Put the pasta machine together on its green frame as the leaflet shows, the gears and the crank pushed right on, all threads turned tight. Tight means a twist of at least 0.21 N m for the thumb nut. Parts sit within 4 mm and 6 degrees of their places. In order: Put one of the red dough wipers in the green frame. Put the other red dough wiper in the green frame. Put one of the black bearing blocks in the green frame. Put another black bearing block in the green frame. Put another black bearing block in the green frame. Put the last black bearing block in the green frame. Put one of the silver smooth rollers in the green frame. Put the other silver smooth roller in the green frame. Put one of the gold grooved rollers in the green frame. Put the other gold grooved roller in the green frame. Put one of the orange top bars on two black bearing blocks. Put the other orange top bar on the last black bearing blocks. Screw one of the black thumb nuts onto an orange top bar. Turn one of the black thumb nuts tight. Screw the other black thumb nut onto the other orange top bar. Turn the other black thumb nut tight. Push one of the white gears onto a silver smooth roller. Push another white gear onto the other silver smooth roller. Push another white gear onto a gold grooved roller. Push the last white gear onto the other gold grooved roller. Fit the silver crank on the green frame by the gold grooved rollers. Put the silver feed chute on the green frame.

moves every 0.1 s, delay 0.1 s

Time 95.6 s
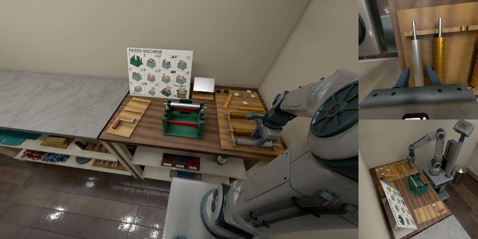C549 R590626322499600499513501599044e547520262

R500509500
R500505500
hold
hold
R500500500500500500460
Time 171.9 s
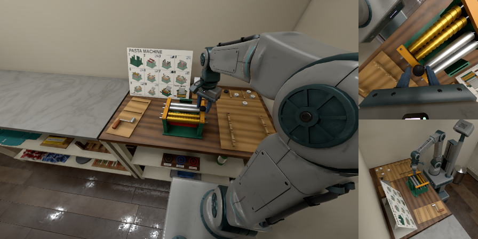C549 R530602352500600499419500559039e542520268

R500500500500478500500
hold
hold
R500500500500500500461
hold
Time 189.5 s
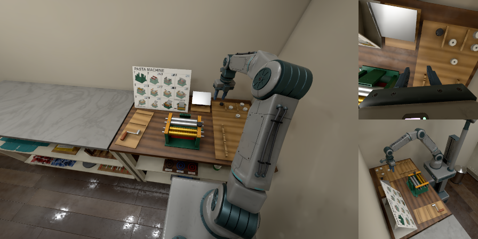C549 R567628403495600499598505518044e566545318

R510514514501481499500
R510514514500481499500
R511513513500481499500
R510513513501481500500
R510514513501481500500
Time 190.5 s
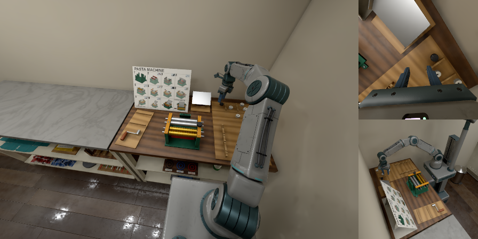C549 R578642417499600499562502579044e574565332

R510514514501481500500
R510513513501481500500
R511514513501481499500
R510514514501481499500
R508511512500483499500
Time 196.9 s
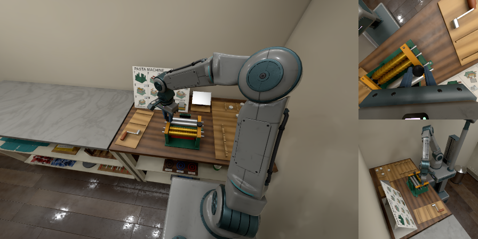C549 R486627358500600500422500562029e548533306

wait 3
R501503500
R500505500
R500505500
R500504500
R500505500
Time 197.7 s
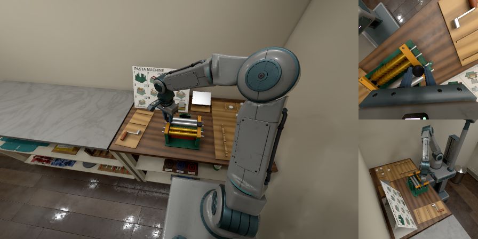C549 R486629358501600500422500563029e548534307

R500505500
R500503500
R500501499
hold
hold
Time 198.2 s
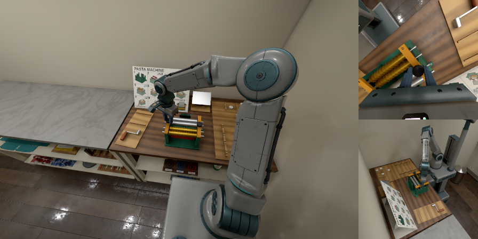C549 R486631358500600500422500562029e548534307

R500501500
R500502500500503500500
R500501500500521500500
R500501500500542500500
R500501500500552500500
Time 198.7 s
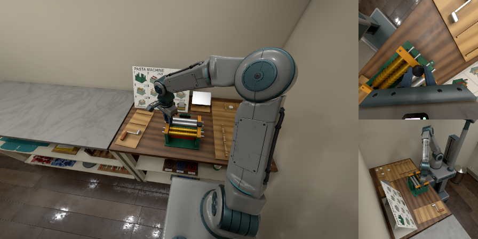C549 R486631358500600500436500577029e546534307

R500501500500553500500
R501501499500553500500
R501501499500554500500
R501501499500554500500
R501501499500553500500
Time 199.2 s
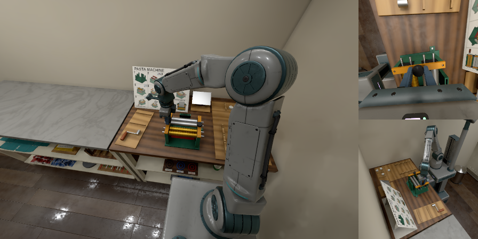C549 R486631358501600500538500592029e538530301

R500501499500553500500
R500501499500554500500
R500501499500554500500
R500501499500553500500
R500501499500553500500
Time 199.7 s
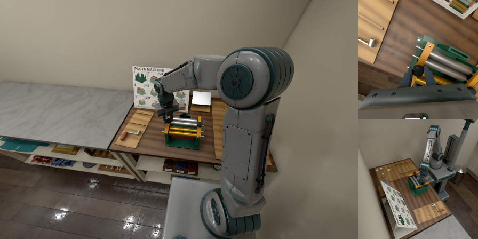C549 R486631358501600500596500529029e534529298

R500501499500553500500
R500501499501553500500
R500501499501553500500
R500500499500553500500
R500500499500554501500
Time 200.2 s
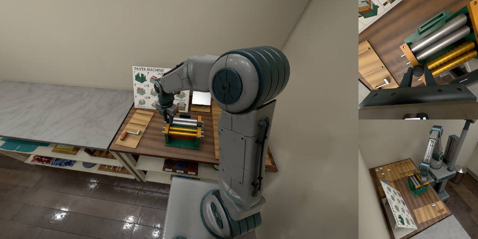C549 R486631358501600500571499430029e529529295

R500500499500554501500
R500500499500553501500
R500500499500553500500e496499498
R500500499500550500500
R500500499500531500500
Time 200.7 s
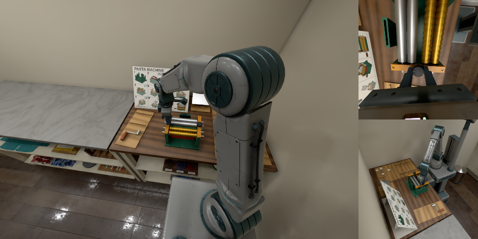C549 R486632358500600499483500402029e526528293

R500500500500512500500
hold
hold
R500500500501499500510
hold
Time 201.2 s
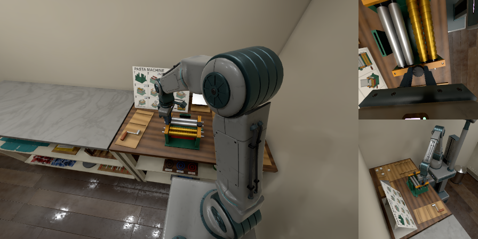C549 R486632358500600500472500404039e525528293

R500501499500500500500
hold
R500501500500496500500
R500500500500478500500
R501500500500458500500
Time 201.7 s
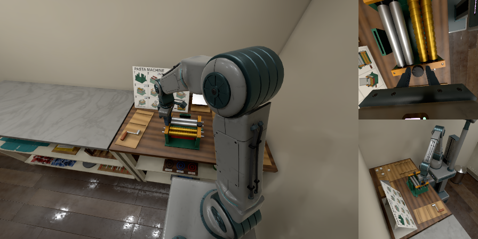C549 R486632358500600500485500401039e526528293

R501500500500448500500
R500500500500446500500
R500500500500446499500
R500500500500446499500
R500499500500445500500
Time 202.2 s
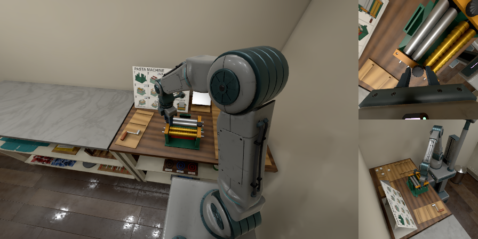C549 R486632358501600500567500426039e529529295

R500499500499445500500
R500500500499446500500
R500500500500446500500
R500500500500446500500
R501500500500446500500
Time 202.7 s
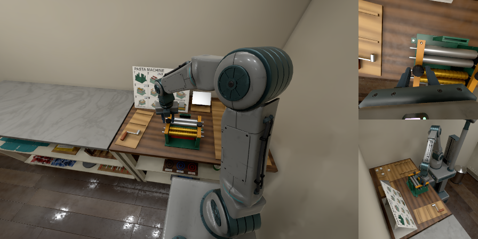C549 R486632358500600500599500516039e532529297

R500500500500446500500e512503508
R500500500500446500500
R501500500500446500500
R500500500500446500500
R500500500500446500500
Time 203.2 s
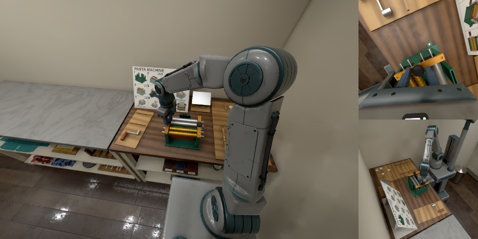C549 R486632358500600500530500595039e539531302

R500500500500446500500
R500500500500446500500
R500500500500446500500
R501500500500446500500
R501500500500446500500
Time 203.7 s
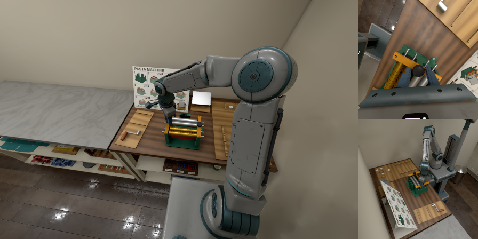C549 R486632358500600500444501583039e544533305

R500500500500446500500e517510514
R500500500500446500500
R500500500500446500500
R500500500500450500500
R500500500500469500500
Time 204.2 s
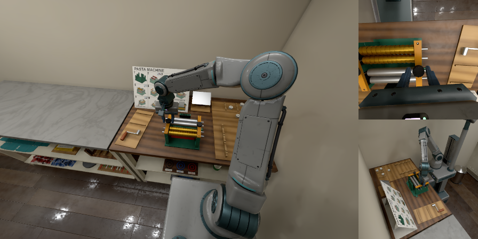C549 R486632358501600500400501490039e554539314

R500500500500488500500
hold
R500500500500500500461
hold
hold
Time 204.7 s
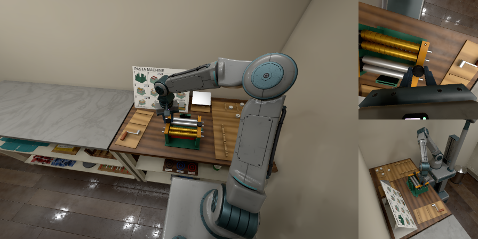C549 R486632358501600500402501479029e555540314

hold
R500500500500504500500
R500500500500524500500
R500500500500545500500
R500500500500555500500
R501500500501556500500
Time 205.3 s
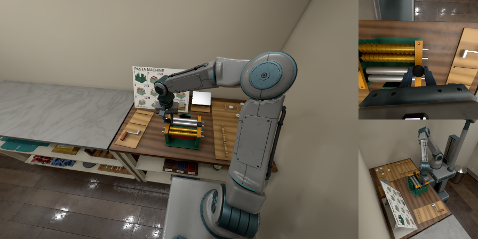C549 R486632358501600499403501523029e550536310

R501500500501557500500
R501500500500557500500
R501500500500557500500
R501500500500557500500
R501500500500557500500
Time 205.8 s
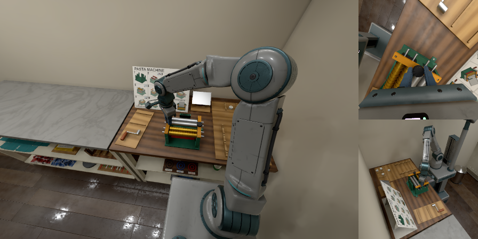C549 R486632358500600499461501592029e543532305

R501500499501556500500
R501500499501556500500
R501500499500557500500
R501500499500557500500
R501500499500557500500
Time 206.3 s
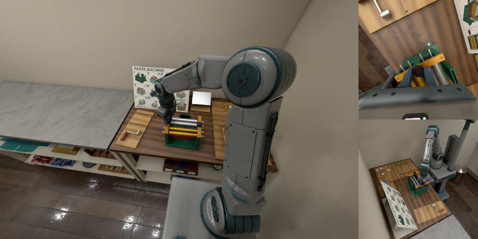C549 R486632358500600500561500580029e536530300

R501500499500557500500e493498496
R501500499500557500500
R501500499500556500500
R501499499500556500500
R500499499500557500500
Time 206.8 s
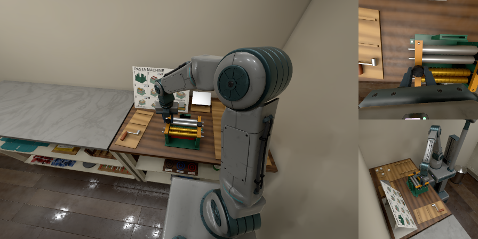C549 R486632358500600500599500487029e532529297

R500499499500557500500
R500499499500557500500
R500499499500557500500
R500499499500557501500
R500499499500557501500
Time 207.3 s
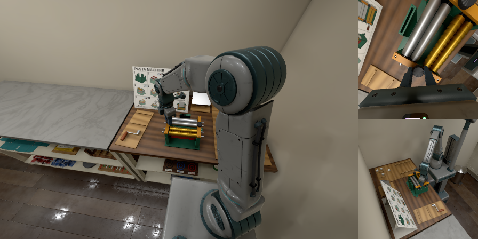C549 R487632358501600500538499408029e527529294

R500499499500557500500
R500499499500553500500
R500499500500533500500
R500499500500512500500
hold
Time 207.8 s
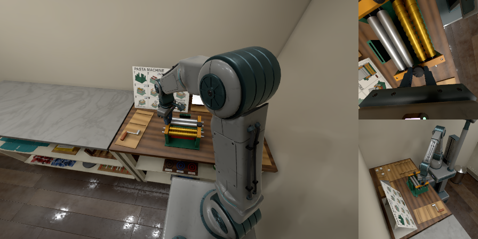C549 R487632358501600499450500414029e524529292

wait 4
R500498500
hold
hold
R500498500500500500510
hold
R500500499
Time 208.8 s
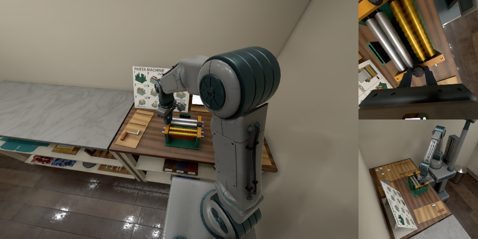C549 R486632358500600500449500414039e524528292

hold
R500501500500488500500
R500500500500466500500
R501500500500449500500
R501500500500444500500
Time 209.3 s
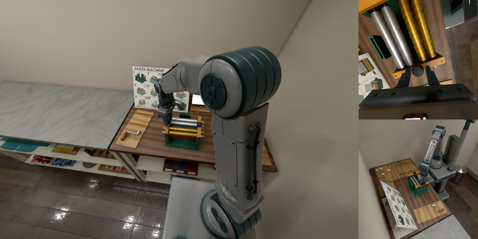C549 R486632358501600500470500405039e525528293

R500500500500444500500
R500500500500443500500
R500500500500443500500e510501506
R501500500500444500500
R501500500500444500500
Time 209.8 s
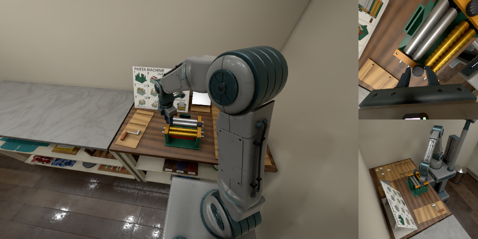C549 R486632358500600500567500426039e529529295

R500500500500444500500
R500500500500443499500
R500500500500443499500
R500500500500444500500
R500500500500444500500
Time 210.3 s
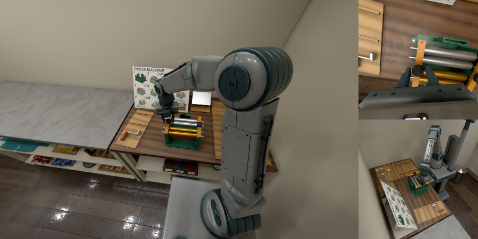C549 R486632358501600500598499520039e533529298

R500500500500444500500
R500500500500444500500
R500499500500443500500e513504509
R501500500500443499500
R501500500500444499500
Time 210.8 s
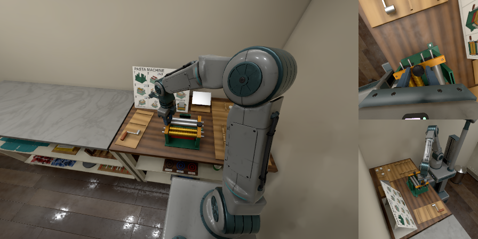C549 R486632358500600500522500598039e540531302

R500500500500444500500
R500500500500444500500
R500500500500444500500
R500500499500443500500
R500500500500443500500e518511515
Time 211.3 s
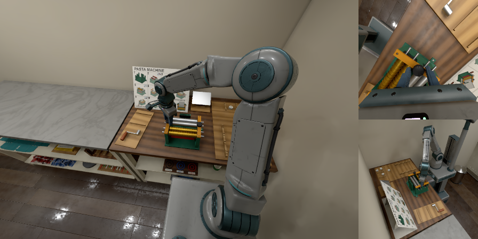C549 R486632358500600500427500569039e547534307

R500500500500444500500
R500500500500444500500
R500500500500456500500
R501500500500478499500
hold
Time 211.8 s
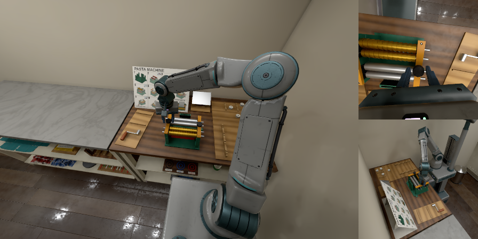C549 R486632358500600500401500488039e554539313

hold
R500500500500501500461
hold
hold
hold
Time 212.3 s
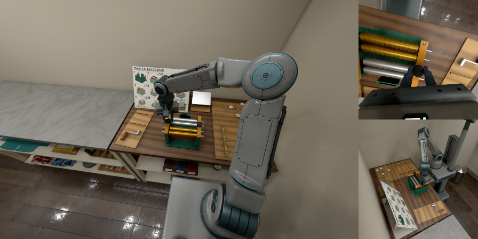C549 R486632358501600500401501483028e554539314

R500500500500513500500
R500500500500535500500
R500500500500550500500
R500500500500556501500
R501500500500557501500
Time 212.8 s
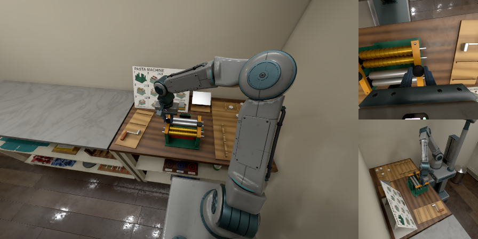C549 R486632358501600500403501526028e550536311

R501500500500557500500
R501500500500557500500
R501500500501557500500
R501499500501556500500
R501499500501556500500
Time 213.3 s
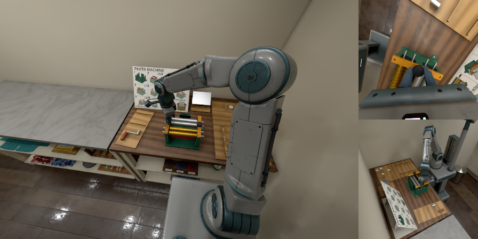C549 R486632358501600499475501597028e542532304

R501499500501557500500
R501499499501557500500
R501499499501557500500
R501499499500557500500
R501499499500557500500
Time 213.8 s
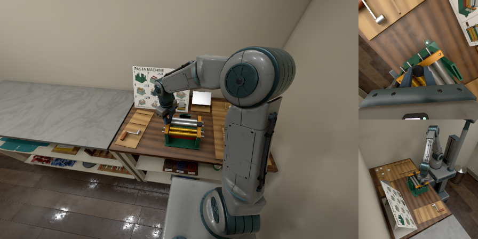C549 R486632358500600500571500570028e536530299

R501499499500557500500
R501499499500556500500
R501499499500556500500
R501499499500557500500
R500499499500557500500e495499496
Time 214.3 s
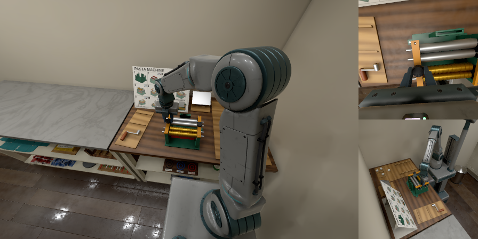C549 R486632358500600500593500464028e530529296

R500499499500557500500
R500499499500557500500
R500499499500557500500
R500499499500556500500
R500499499500556500500
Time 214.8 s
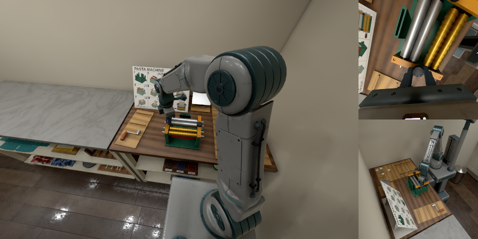C549 R486632358500600500515499401028e526529294

R500499500500557500500
R500499500500545500500
R500499500500522500500
hold
hold
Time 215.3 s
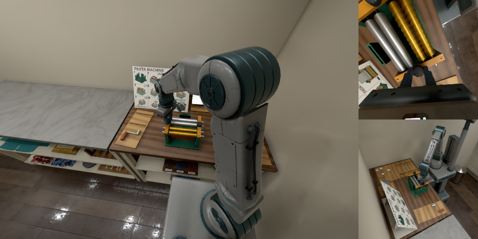C549 R486632358501600499447500415028e524528292

R500499500500500500511
hold
hold
hold
R500501500500496500500
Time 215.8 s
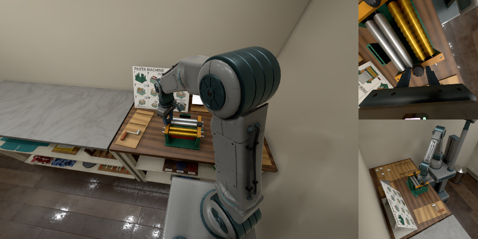C549 R486632358500600500446500416039e524528292

R500501500500477500500
R501500500500456500500
R501500500500445500500
R500500500500443500500
R500500500500443500500
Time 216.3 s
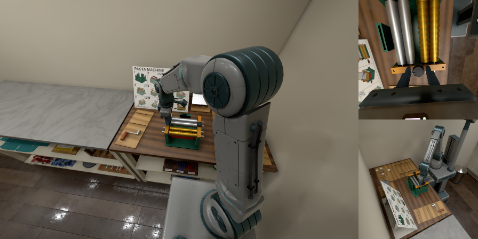C549 R486632358500600500497500400039e526528293

R500500500500444500500
R501500499500443500500
R500500500500443500500
R500499500500443500500
R500500500500443499500e511501507
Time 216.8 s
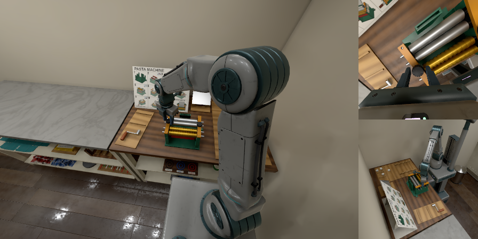C549 R486632358500600500590500457039e530529296

R500500500500443499500
R501500500500444500500
R500500500500444500500
R500500500500443500500
R500500500499443500500
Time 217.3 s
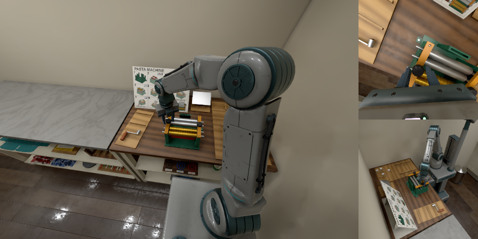C549 R486632358500600500583500556039e536530300

R500500500500443500500
R500500500500443500500
R500500499500444499500
R500500500500444499500
R500500500500443500500
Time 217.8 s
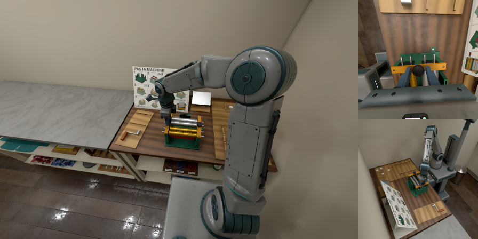C549 R486632358501600500493500600039e541532303

R500500500500443500500e517507512
R501500500500443500500
R501500500500443500500
R500500500500444500500
R500500500500444500500
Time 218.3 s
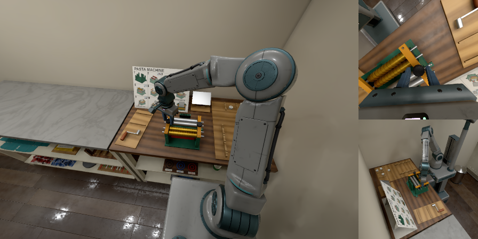C549 R486632358500600500415500552039e548535309

R500500500499447500500
R500500500500466500500
hold
R500500499500498500500
R500500500500500500461
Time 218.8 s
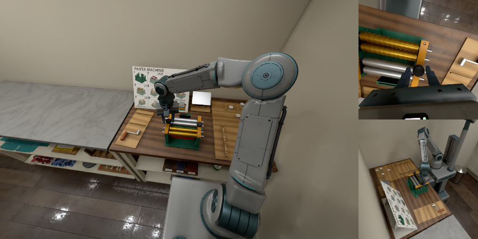C549 R486632358500600500401500483039e554539314

hold
hold
hold
R500500500500504500500
R500500500500524500500
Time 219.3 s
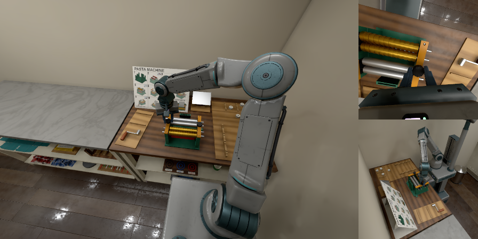C549 R486632358500600500401500483029e554539314

R500500500500545500500
R500500500500555500500
R501500500500556500500
R501499500500556500500
R501499500500557500500
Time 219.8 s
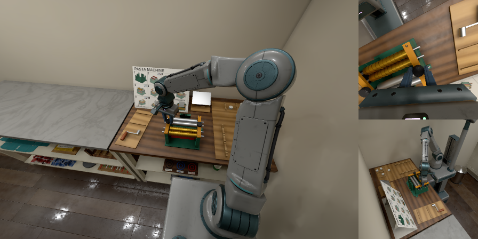C549 R486632358500600500416500555029e547534308

R501499500500557500500
R501499500500557500500
R501499500500557500500
R501499500500557500500
R501499499500557500500
